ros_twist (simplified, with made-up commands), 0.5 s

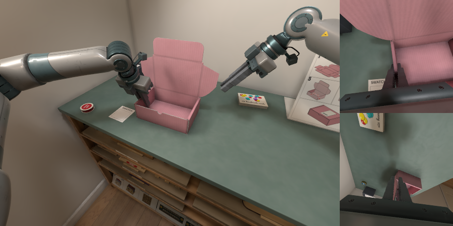R 662 -87 141, 9 55 -83, -99 -1 -11, 14. L 635 238 32, 37 -8 -92, -22 -98 0, 9. Base. Head 12 40. Camera 137 18 424, 75 16 -65, 21 -98 0

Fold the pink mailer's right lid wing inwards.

right_twist: {linear: {x: 0.032, y: 0.087, z: -0.002}, angular: {x: 0.24, y: 0.15, z: -0.33}}
right_gripper: {position: 0.014}
left_twist: {linear: {x: 0.000, y: -0.001, z: 0.000}, angular: {x: 0.00, y: 0.00, z: 0.00}}
left_gripper: {position: 0.004}
cmd_vel: {linear: {x: 0.000, y: 0.000}, angular: {z: 0.000}}
head: {pan: 0.00, tilt: 0.00}
